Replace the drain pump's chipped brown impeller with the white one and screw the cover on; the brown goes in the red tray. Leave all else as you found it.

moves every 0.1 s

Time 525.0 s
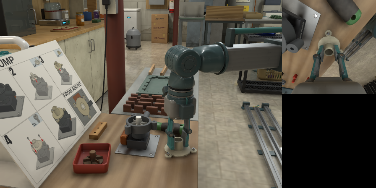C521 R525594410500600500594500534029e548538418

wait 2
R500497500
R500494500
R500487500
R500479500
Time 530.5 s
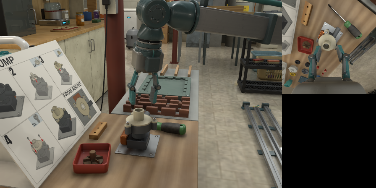C521 R501565420487599506593511536048e530513424

R526493514513493526500
R529502516516491529500
R531509516519488529500
R531515515521486528500
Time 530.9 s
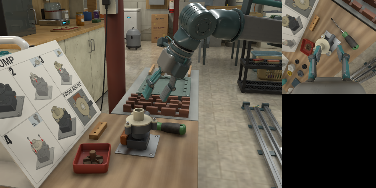C521 R511566425454587519581532549048e557518423

R530519515523484525500
R528523514525483523500
R526527513527482519500
R524530511529482516500
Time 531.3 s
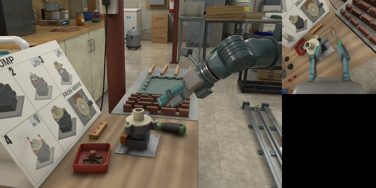C521 R520573430429564529560533573048e581535423

R523532511530483513500
R521532509530484511500
R518528507527487508500
R514524506523490506500
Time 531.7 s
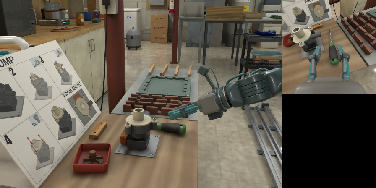C521 R527584433416543533542512590048e596554424

R510518504517493504500
R507513503512495502500
R504507502507497501500
hold
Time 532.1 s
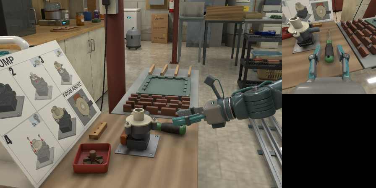C521 R529588434413536534537501593048e601562425

hold
hold
R499502500501500502500
R498504501502500505500
R497509501504500509500
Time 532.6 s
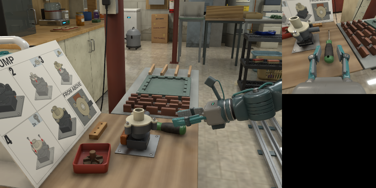C521 R529588435412534534536500593048e601564425

R496512501505501513500
R496516501506501515500
R496517501507501516500
R497517501506500514500
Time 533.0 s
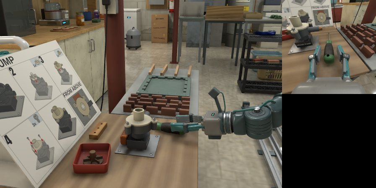C521 R527593435409517537537500593048e601576424

R498515500505500511500
R499511500
R500507500501500503500
hold
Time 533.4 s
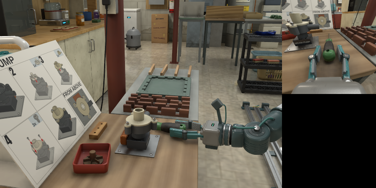C521 R527597435407506537537500593048e601585424

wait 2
R500500500500500500460
R500500500500500500460
R500500500500500500460
hold
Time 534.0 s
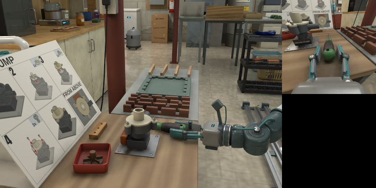C521 R527598435407506537537500593043e601585424

R500500500500500500460
R500500500500500500467
hold
hold
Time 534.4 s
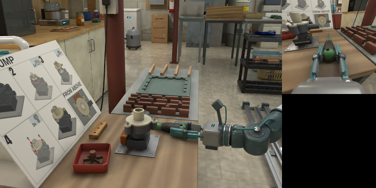C521 R527598435407506537537500593032e601585424

hold
hold
R500496500
R500491500499500500500
R499480499495500498500
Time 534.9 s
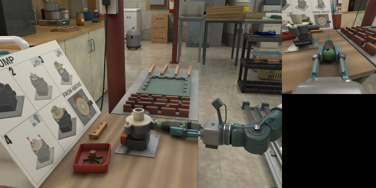C521 R527596435407507537537501593032e601584424

R499469499490501496500
R498454499483502494500
R497443498478504492500
R494435498474505489500
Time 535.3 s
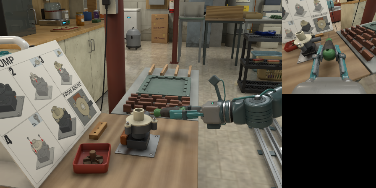C521 R526581435410522537541516590032e600567424

R492432497473506487500
R489431497475506484500
R486431496478505480500
R482433496483502475500
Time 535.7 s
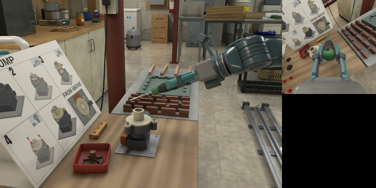C521 R522558434420550533552530580032e592535424

R478435495488497471500
R474440494493492467500
R471445495496486464500
R468453495498480463500
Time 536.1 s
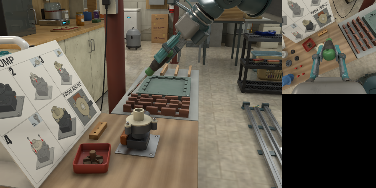C521 R514537432443579522553515583032e572503427

R466462495499476463500
R464473495499472464500
R464484494499469466500
R466494495497469469500
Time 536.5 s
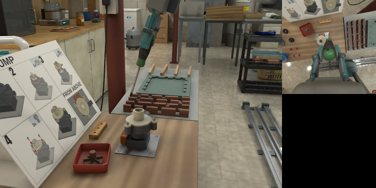C521 R502528430476597508526498597032e543482431

R471502495496472473500
R477509496496478480500
R484513497497483486500
R491513498498490492500
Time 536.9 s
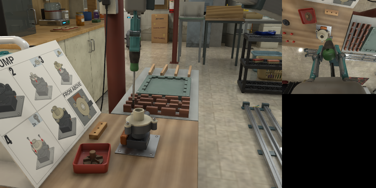C521 R495531428498600501500499600032e521481433

R496510499
hold
hold
hold
hold
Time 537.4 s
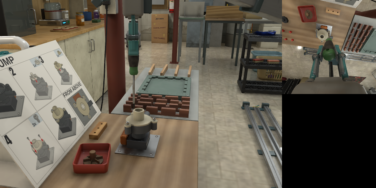C521 R494533428500600500498500600032e518483433

R499507500
R499513500500504500500
R499513500500523500500
R500507500499546500500
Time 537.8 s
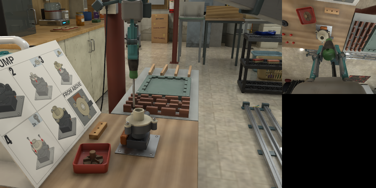C521 R494536428500600500511500599032e518485433

R500504500499563500500
R499504500500570500500
R499504499500572499500
R499504499500573500500
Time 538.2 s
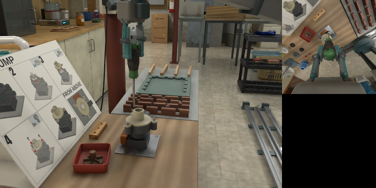C521 R494536428500600500578500562032e517486433

R499504499500574500500
R499504499500574500500
R499504499500573500500
R499504500500573500500
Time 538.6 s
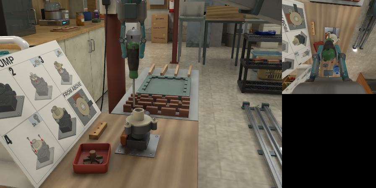C521 R494536428500600501598500482032e517486433

R499504500500573500500
R499504500500573500500
R498504500500573500500
R499504500500573501500
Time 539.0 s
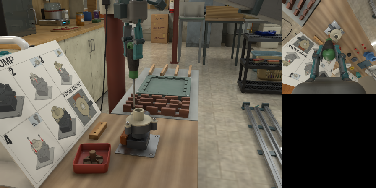C521 R494536428501600500552500415032e517486433

R499504501500573501500
R499504501500573501500
R499504501500574500500
R499504501500574500500
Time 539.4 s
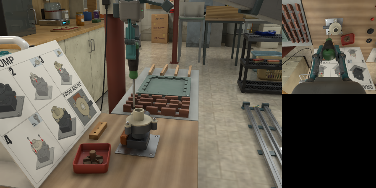C521 R494536428500600500471500404032e517486433

R499504501500573500500
R499504501501573500500
R499504500501573500500
R500504500501573500500
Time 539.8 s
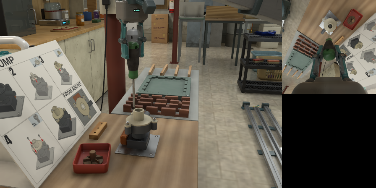C521 R493536428501600500409500458032e516486434

R500504500501573501500
R500504501501573501500
R500504501500574500500
R500504501500574500500
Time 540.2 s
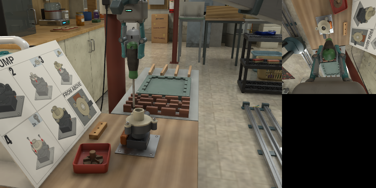C521 R494536428500600499408501540032e517486434

R500504500501573500500
R500504499501569500500
R500504500501550500500
R500504500
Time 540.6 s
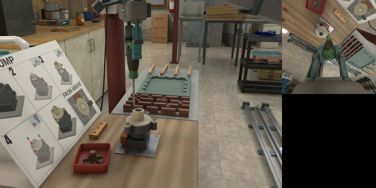C521 R494536428500600500456500590032e517486434

hold
hold
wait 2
R500499500
R500496500500496500500
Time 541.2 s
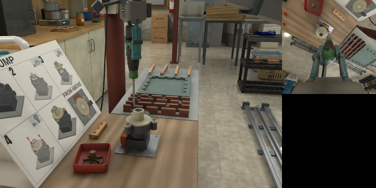C521 R494536428500600500460500592032e517486434

R500495500500476500500
R500495500500452500500
R499497500500433500500
R499499500500426500500
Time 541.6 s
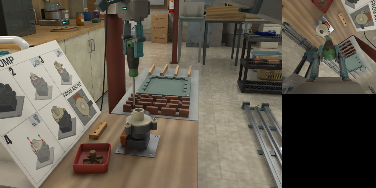C521 R494534428500600500425500567032e517484433

R499500500500424500500
R500500500500424500500
R499500500500423500500
R499500500500423500500
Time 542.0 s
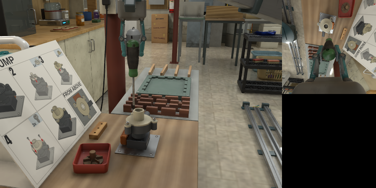C521 R494534428500600500401500485032e517484433

R499500500500423500500
R500500499500423500500
R500500499500423500500
R500500499500423500500
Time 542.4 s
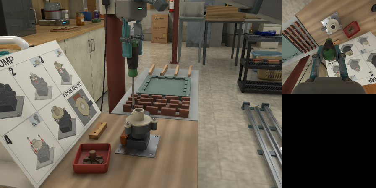C521 R493535428500600500450500413032e517484433

R500500500500423500500
R500500500500423500500
R500499499500423500500
R501499499500424500500
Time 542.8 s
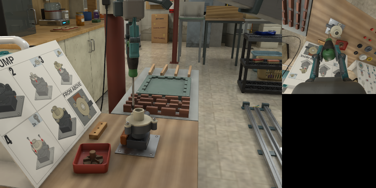C521 R493535428500600500536500407032e517485433

R501499499500424500500
R501500500500423500500
R501500500500423500500
R501500500500423500500
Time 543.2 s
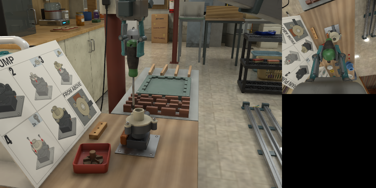C521 R494534428500600500595500470032e517484433

R501500500500423500500
R500500500500427500500
R500504500500448500500
R500507500500476500500
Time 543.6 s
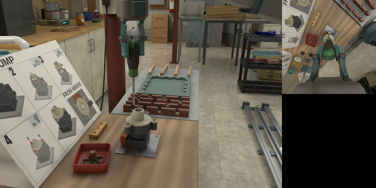C521 R494535428500600500587500549032e517485433

R500506500500515500500
R500503500500546500500
R499502500500566500500
R499502500500575500500
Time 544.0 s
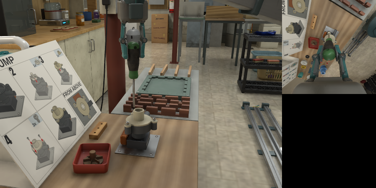C521 R494536428500600500598500517032e517486433

R499502500500577500500
R499502500500578500500
R499502500500578500500
R499502500500578500500
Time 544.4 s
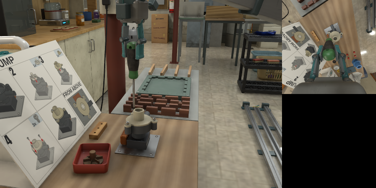C521 R494536428500600500576500435032e517486433

R499502500500578500500
R499502501500578500500
R499502501500578500500
R500502501500578500500
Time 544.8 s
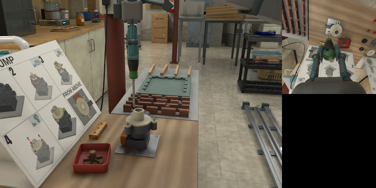C521 R493536428500600500497500400032e517486433

R500502500500578501500
R500502500500578501500
R500502500500578500500
R499502501500578500500
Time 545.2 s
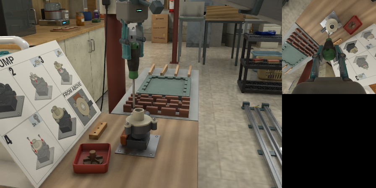C521 R494536428500600500420500440032e517486433

R500502501500578500500
R500502500500578501500
R500502500500578501500
R500502500500578500500
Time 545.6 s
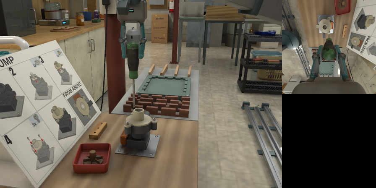C521 R494536428500600500403500524032e517486433

R500502500500578500500
R500502500500574500500
R500502499501554501500
hold
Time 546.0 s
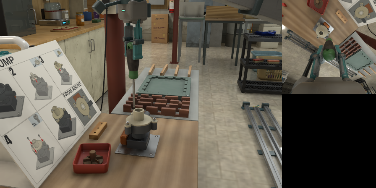C521 R494536428500600500452501588032e517486434

hold
hold
R499502501500502500500
hold
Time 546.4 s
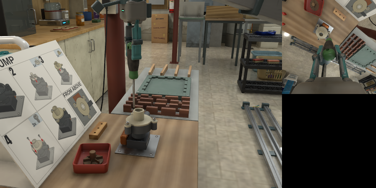C521 R494536428500600500460500592032e517486433

hold
hold
R500498500
R500495500500496501500
R500495500500475501500
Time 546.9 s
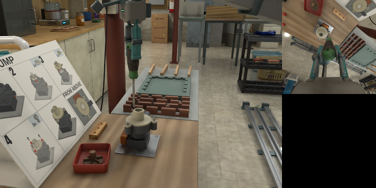C521 R494536428500600500460500592032e517485433

R500496500500451501500
R500498500500433500500
R499499500500426500500
R499499500500424500500
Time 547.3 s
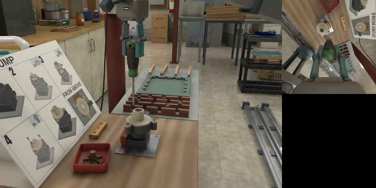C521 R494535428500600500413500549032e517485433

R499500500500424500500
R500500500500423500500
R500500500500423500500
R500500500500423500500
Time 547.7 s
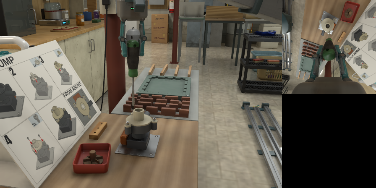C521 R494535428500600500407500463032e517485433

R500500500500423500500
R500500499500423500500
R500500499500423500500
R500500499500423500500
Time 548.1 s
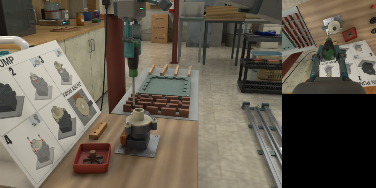C521 R494535428500600500471500404032e517485433

R500500499500423500500
R500500500500424500500
R500499500500424500500
R500499500500423500500
